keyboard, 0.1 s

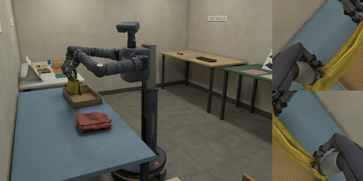R -584 478 2011, 21 97 9, -68 21 -70, 3, tips 17 33 125, 22 50 126, 9 51 126, -13 47 121, -28 49 110. L -507 479 1858, 19 97 12, 97 -21 14, 3, tips 14 -33 125, 22 -51 126, 1 -50 126, -13 -47 122, -27 -49 110. Base. Camera 724, 0 30 96, 100 1 0

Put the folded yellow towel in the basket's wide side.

R> d7 w15 l1 x3 L> d6 w16 x3
